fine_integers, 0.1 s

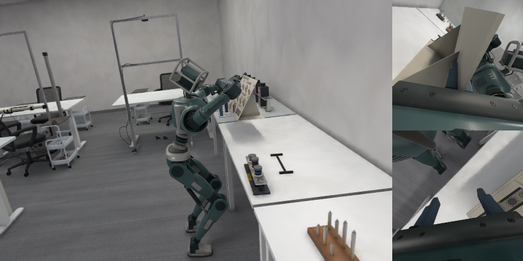R 263 -31 217, 1 1 -100, 53 85 1, 80. L 447 287 322, -9 -99 -13, -86 1 51, 3. Base. Camera 18 -1920 747, 2 95 -32, 99 -6 -11
26255,-3089,21704,8585,30154,113,8006,44706,28707,32186,14817,-9343,6947,279,0,0,0

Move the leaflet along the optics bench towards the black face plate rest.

26239,-3142,21705,8583,30155,127,8006,44705,28636,32272,14704,-9278,6984,0,402,-1261,-116
